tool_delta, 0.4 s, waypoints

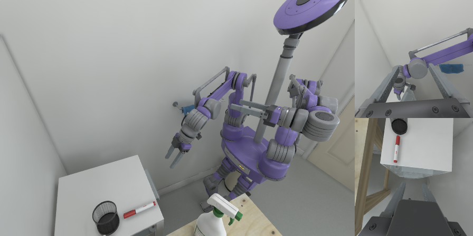R 10 582 508, -38 92 -9, -45 -10 89, 44. L 248 283 532, -77 11 63, 64 16 75, 80. Camera 733, 4 56 83, 100 -7 0

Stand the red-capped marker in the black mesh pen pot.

R575433559510507503500 L500500500500500500500
